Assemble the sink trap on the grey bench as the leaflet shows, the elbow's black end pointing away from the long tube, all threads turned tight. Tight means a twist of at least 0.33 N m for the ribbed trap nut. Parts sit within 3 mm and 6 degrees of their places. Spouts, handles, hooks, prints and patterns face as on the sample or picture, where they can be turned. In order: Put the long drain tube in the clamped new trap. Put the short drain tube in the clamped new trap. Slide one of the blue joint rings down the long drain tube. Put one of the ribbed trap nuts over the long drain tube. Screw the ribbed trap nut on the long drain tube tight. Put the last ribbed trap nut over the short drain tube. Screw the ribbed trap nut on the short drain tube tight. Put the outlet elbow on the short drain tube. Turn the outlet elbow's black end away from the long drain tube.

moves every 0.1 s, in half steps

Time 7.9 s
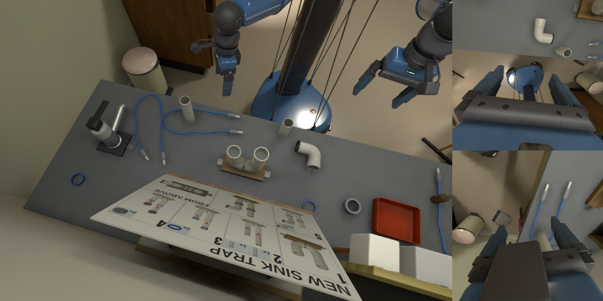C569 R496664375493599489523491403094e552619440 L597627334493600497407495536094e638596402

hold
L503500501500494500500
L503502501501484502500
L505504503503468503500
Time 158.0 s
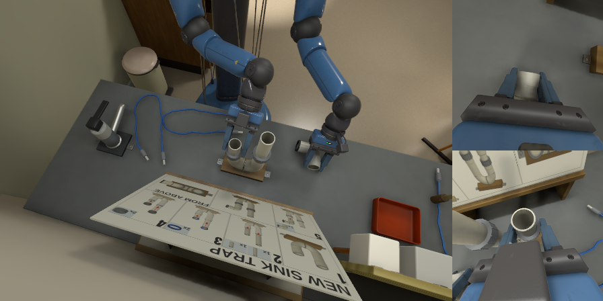C569 R504659309471564429407500537049e473642411 L574691306478582446405494529043e568643415

hold
hold
R494498496500506500510
hold
hold
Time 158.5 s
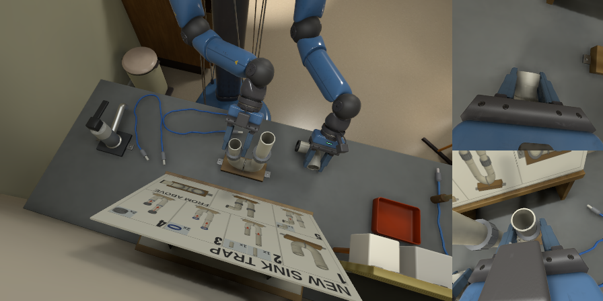C569 R504659309471564429407500538056e473642411 L574691306478582446405494529043e568643415

hold
R501498502
R506492511
R509484520 L500498500
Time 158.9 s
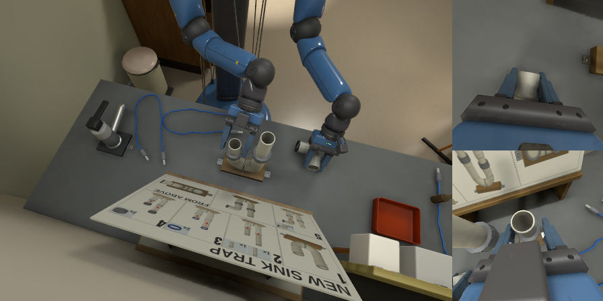C569 R504658309470564429408500539059e474642411 L574691306478582446405494529043e568643415

R514472536 L500488500
R520462548 L500474500
R508458556502500499500 L498452501
R486462559506500498500 L495434504501504496500
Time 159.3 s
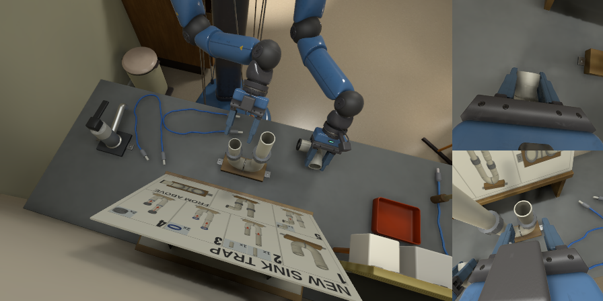C569 R507652317470564429408500539059e474643414 L574687306478582446405494529043e568643415

R448474548513500496500 L476428510503524484500
R412484535517500494500 L454430519507544470500
R394490524517502494500 L442442527512552458500
R392492516515502495500 L439456532514552451500
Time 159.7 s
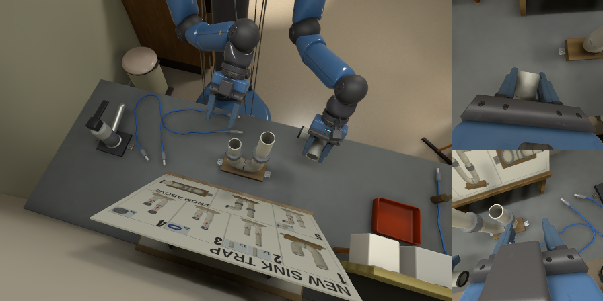C569 R494647327472572436408499539059e466645419 L568672309481586453413508549043e565642412

R392492512511500494500 L440468536512552448500
R393490507509502495500 L443472539511550444500
R392490506506504498500 L445470539511544442500
R393490501504504499500 L445468539510540440500
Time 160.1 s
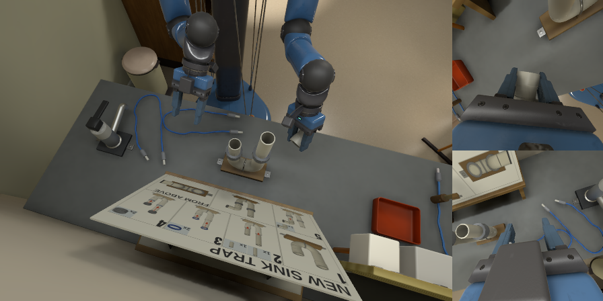C569 R467645329475578443408500540059e459647422 L553664318508594465452534581043e557642411

R391490494504506499500 L443462533509538436500
R391492489502508499500 L444456527506534435500
R391494487500508500500 L438448516504532434500
R392492485499508503500 L431444508504532434500
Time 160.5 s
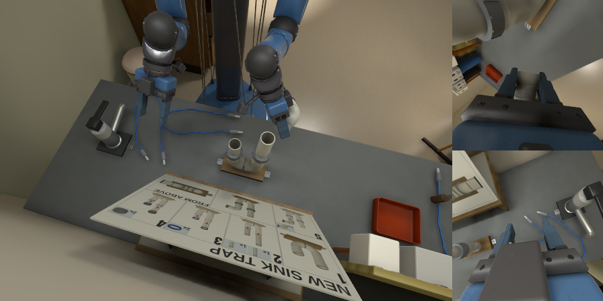C569 R443643327473579445410501544059e454647421 L540654324543583463495543590043e546641411

R393492480499508503500 L423442496505530437500
R393494480499508503500 L419442484507528443500
R393496480497508503500 L419446472511526450500
R393496480497508503500 L418450461515524455500
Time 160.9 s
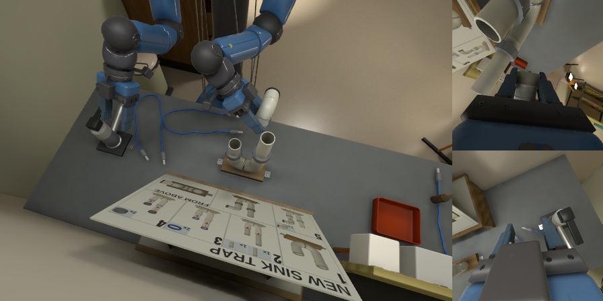C569 R419642323469578446413500549059e449645416 L523642321565561455532531589043e531634406

R393494482497506503500 L426460453521522462500
R394494484497504503500 L437474447528520470500
R399492487497504503500 L455496454527514481500
R406492490496502501500 L474518466520510489500
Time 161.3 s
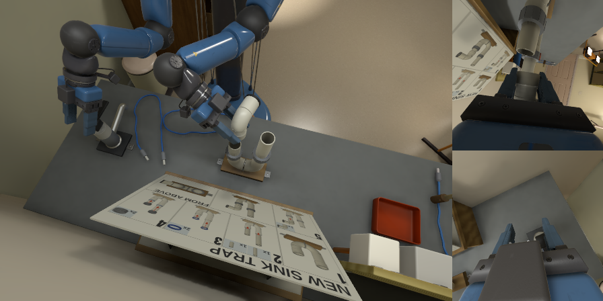C569 R395641319466577445415499552059e441643410 L508636311573552456549505587043e518621395

R420492494494500502500 L492526482511506494500
R437492500 L501520496
R458492501 L503510501
R475494502498502501500 L501504502
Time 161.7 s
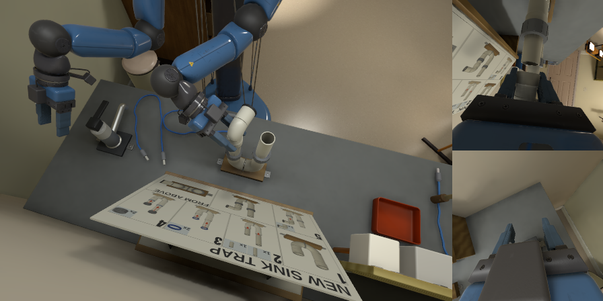C569 R381639318466575444415500552059e435641408 L507641308573553456552499586043e517619393

R490498501
hold
R500500500
hold
hold
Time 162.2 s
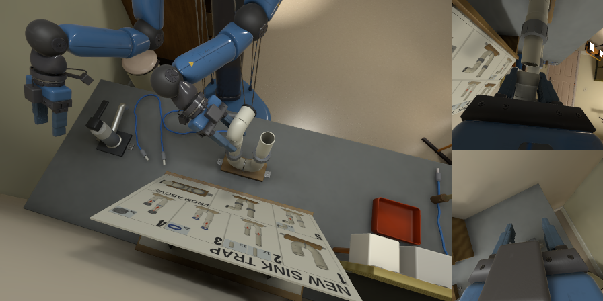C569 R379639318465575443415501553059e435641408 L507641308573553456552499586043e517619393

L503506501
L504514501
L504518501
L504518499
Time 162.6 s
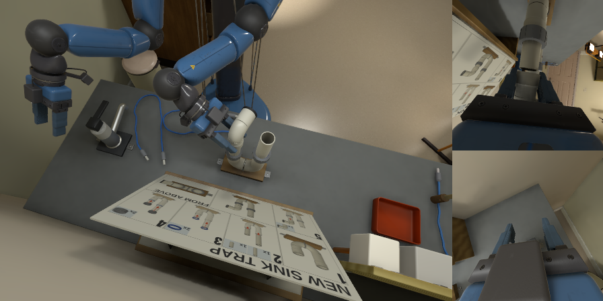C569 R379639318465575443415500553059e434641407 L508644308573553456552499586043e517620394

L502516499
L500514500
L501516502
L503520501
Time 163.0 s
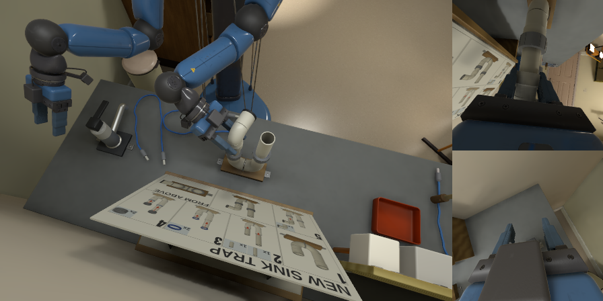C569 R379639319465575443415501553059e435641408 L508647308573552456552500586043e517620394

L503522501
L503524501
L503522501
L503516501503498501500
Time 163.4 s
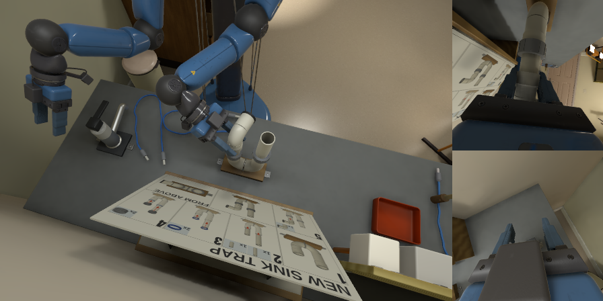C569 R379639319465575443415501553059e435641408 L508649308573552456552500586043e517620394

hold
hold
L504512499
L506516498
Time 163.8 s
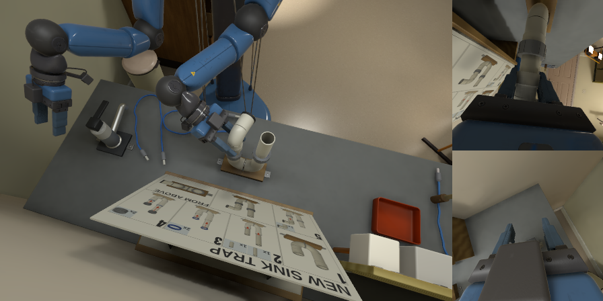C569 R379639319465574443415501553059e435641408 L508650308573553456551500586043e517620394

L508522498
L509526495
L509526495
L511528494
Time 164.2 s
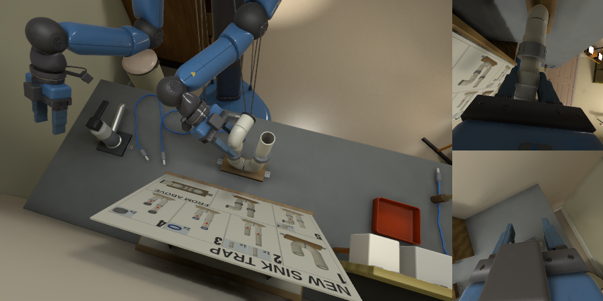C569 R379639320465574443415501553059e435641408 L508650308573553456551501586043e517619393

L511530494
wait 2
L509528495
L508522498
L506514498
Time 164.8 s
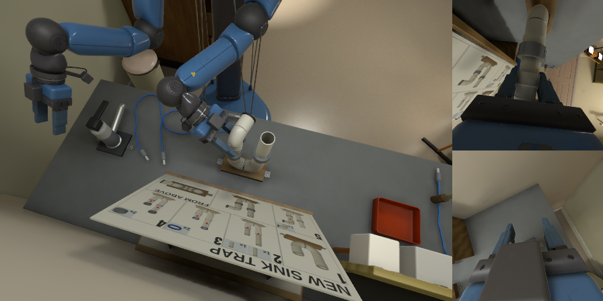C569 R379639319465574443415501553059e435641408 L508650308573553456551501586043e517619393

L504506499
L501500502
hold
hold
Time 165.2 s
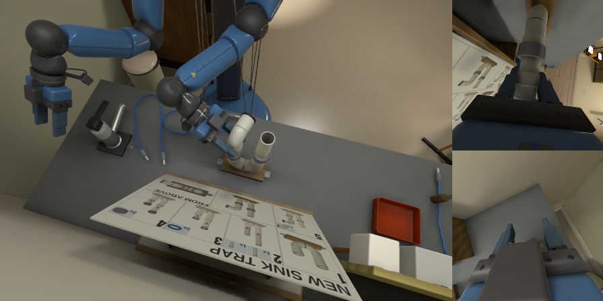C569 R379639318465575443415500553059e435641407 L508650308573553457551500586043e517620394

hold
hold
L500498500500500500523
hold
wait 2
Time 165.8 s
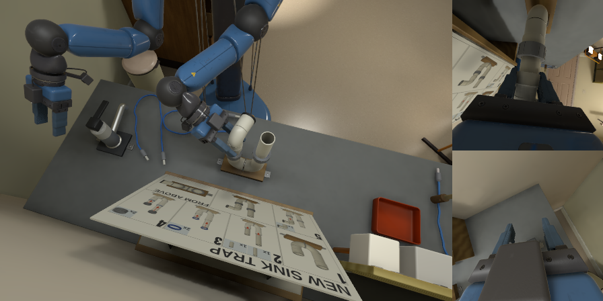C569 R379639318465575443415500553059e434641407 L508650308573553457551500586047e517620394

hold
hold
L499500503
L492492507
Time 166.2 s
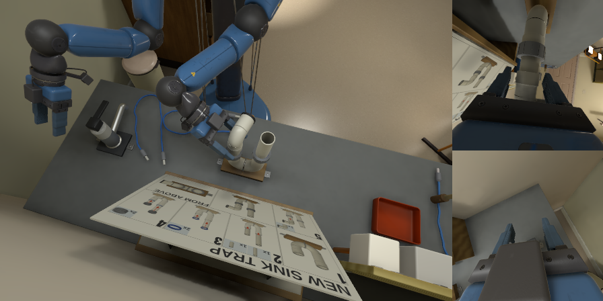C569 R379639318465575443415500553059e434641407 L507650308573553457551500586066e517620394

L481484513
L466472519
L456460527
L450452529502502499500
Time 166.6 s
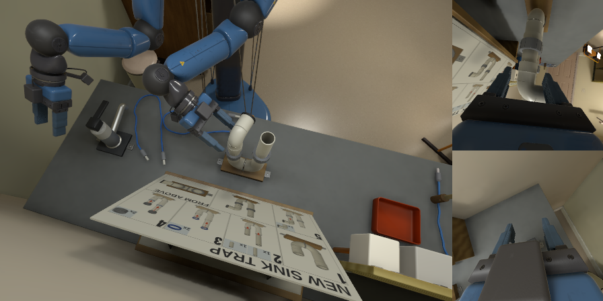C569 R379639318465575443415500553059e434641407 L499643313573553457551500586066e514618395

R502498499 L452450526502506499500
R513498494501498502500 L469440514503518501500
R527498485503498501500 L490432503504530501500
R552498473 L516436499504536501500
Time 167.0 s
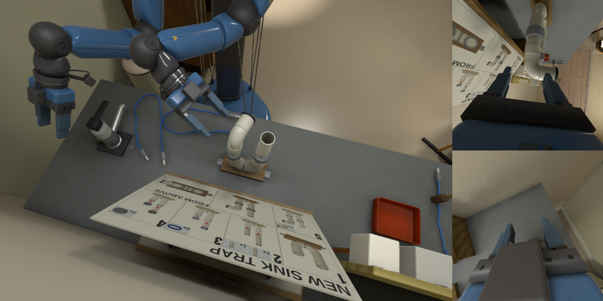C569 R382639317465575444415500552059e435641407 L493631316566554448562498578066e512619398

R574498463504498501500 L540444500505536503500
R592496460505498503500 L562454503505536503500
R601494461505498503500 L576462507507536502500
R604492464505498503500 L588478511508534504500
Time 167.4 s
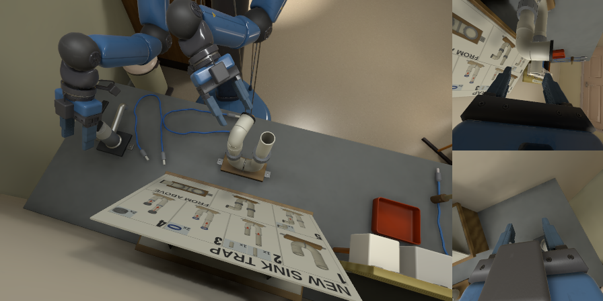C569 R404638307465576446414496551059e442640402 L508620317546559434584497555066e523630403

R603490469503498503500 L597494513506532506500
R605488474501498502500 L599512512509530508500
R607488480501498502500 L596526511509528510500
R607486486499498504500 L591542508513524513500
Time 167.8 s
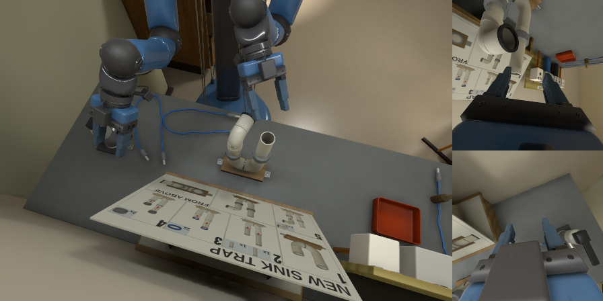C569 R427636302463576447414493550059e450639398 L529624319525567430594500534066e540639410

R606484491499498504510 L585556504515520514500
R606482495499498503500 L579566497516516516500
R605482499497498503500 L574568489514512517500
R605480506497500503500 L574568482513508513500
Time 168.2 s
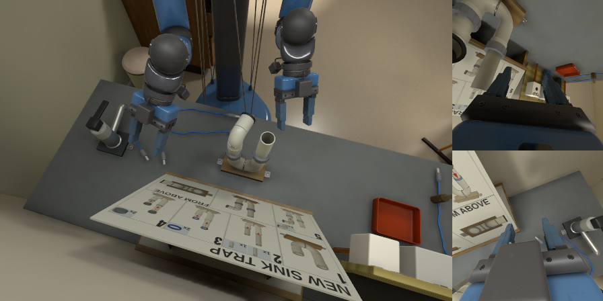C569 R451632301461574445413492549066e460638396 L546638318509576436597508523066e554643415

R606478514497500503500 L577566477509506510500
R605476518495500504500 L581558470503506503500
R604476523494500502500 L584550466499506498500
R602478530494500502500 L584542466498506492500
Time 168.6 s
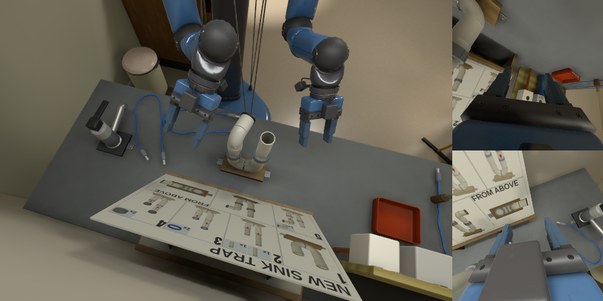C569 R474627306460571442414491550069e471636396 L565651311504578438598509519066e560644417

R600476535492500502500 L581534470494506489500
R597476540492500501500 L568524476494504487500
R595476545491500499500 L555518482494504487500
R593478552491500499500 L538510488497502490500
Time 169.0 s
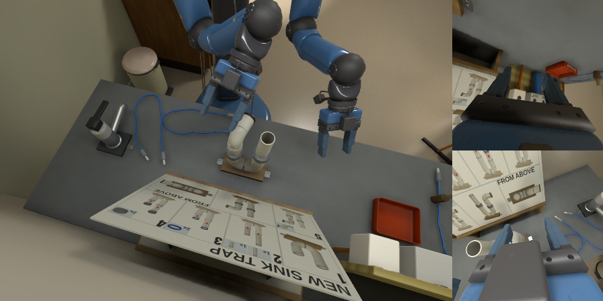C569 R496622315459567438414494551069e481635399 L579656306509575434599502515066e564644417

R589480555491500499500 L523506493498502494500
R584484557491500499500
R576492551491500499500 L502500499
R552510531493500498500
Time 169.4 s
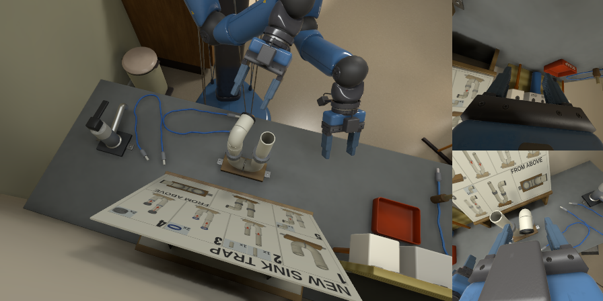C569 R513619327459562433414498551069e490634405 L581657305509574434599500514066e565644417

R526524508495500497500
R504526494497500499500
R494518489
R496508493
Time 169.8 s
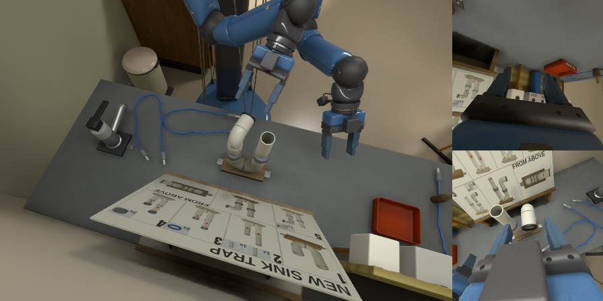C569 R515623326460561432414500551069e489635407 L581657305509574434599500514066e565644417

hold
R501500502
hold
R497502499
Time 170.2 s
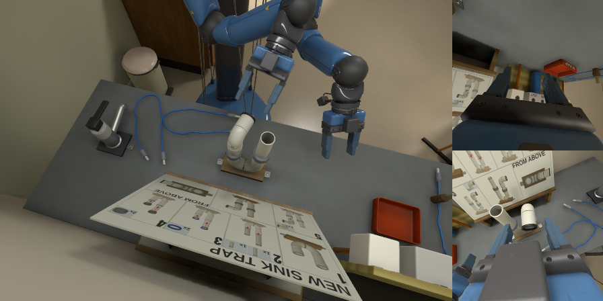C569 R515624326460562432414500551069e489635407 L581657305509574434599500514066e565644417

R496508493
R492518488
R485530480500498500500
R481538475
